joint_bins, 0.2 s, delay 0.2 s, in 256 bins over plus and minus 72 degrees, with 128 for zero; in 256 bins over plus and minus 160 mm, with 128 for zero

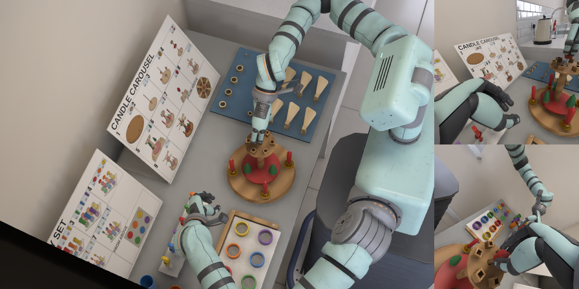R joints 75 52 -62 122 107 -64 10, 360 -10 1040, 2 6 -100, 1 100 6, 15, tips 13 26 104, 17 54 105, 3 54 104. L joints 35 72 -36 110 125 -57 21, 423 198 991, -34 -51 -79, -84 55 1, 16, tips 13 -25 105, 18 -54 105, 3 -53 105. Torso joints 288. Base. Camera 105 699 2453, 23 -41 -89, -93 -35 -8

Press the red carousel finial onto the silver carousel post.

128 128 128 128 128 128 128 65 128 126 128 128 129 128 128 130 128 128 128 128 128 128 128 128 52 128 128 128 128 128 128 128 128 128 128 128 128 128
